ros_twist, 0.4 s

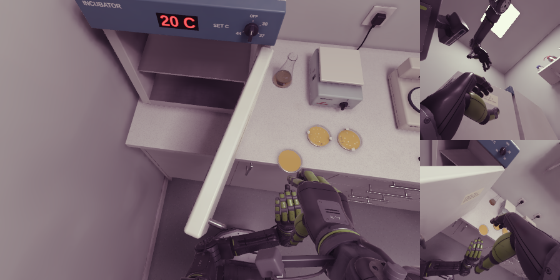R 291 44 1259, 0 0 -100, 100 0 0, 96, tips 15 -12 123, 21 106 124, 4 106 125, -13 107 122, -28 104 102. L 370 -20 1026, 86 28 43, 46 -7 -88, 39, tips 15 -20 124, 21 -74 125, 4 -74 126, -13 -75 122, -27 -77 109. Camera 233 199 1716, 37 6 -93, 14 -99 -1

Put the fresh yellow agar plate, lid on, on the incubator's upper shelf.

right_twist: {linear: {x: -0.001, y: 0.001, z: 0.000}, angular: {x: 0.00, y: 0.00, z: 0.00}}
right_gripper: {position: 0.096}
right_thumb: {thumb_x: 0.000, thumb_y: 0.000, thumb_z: 0.000}
right_index: {index_x: 0.000, index_y: 0.000, index_z: 0.000}
right_middle: {middle_x: 0.000, middle_y: 0.000, middle_z: 0.000}
right_ring: {ring_x: 0.000, ring_y: 0.000, ring_z: 0.000}
right_little: {little_x: 0.000, little_y: 0.000, little_z: 0.000}
left_twist: {linear: {x: 0.104, y: -0.062, z: -0.185}, angular: {x: 0.29, y: 0.85, z: -0.53}}
left_gripper: {position: 0.039}
left_thumb: {thumb_x: 0.000, thumb_y: 0.000, thumb_z: 0.000}
left_index: {index_x: 0.000, index_y: 0.000, index_z: 0.000}
left_middle: {middle_x: 0.000, middle_y: 0.000, middle_z: 0.000}
left_ring: {ring_x: 0.000, ring_y: 0.000, ring_z: 0.000}
left_little: {little_x: 0.000, little_y: 0.000, little_z: 0.000}
